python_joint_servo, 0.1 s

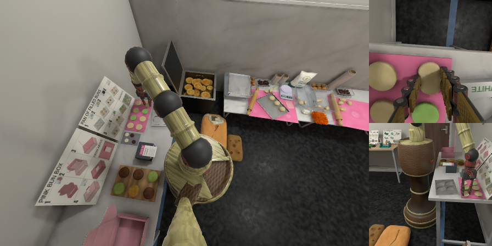R joints 24 66 -1 84 0 32 -144, 653 -270 28, -1 0 -100, -86 -51 0, 35. Torso joints 337. Base. Camera 14 134 1028, 23 -37 -90, -85 -53 0
arm.servo_j([0.411, 1.144, -0.020, 1.467, 0.004, 0.550, -2.518])
arm.gripper.move(0.035)
torso.move(0.337)
base.move(0.000, 0.000, 0.000)

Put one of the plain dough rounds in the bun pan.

arm.servo_j([0.408, 1.140, -0.018, 1.474, -0.005, 0.540, -2.507])
arm.gripper.move(0.032)
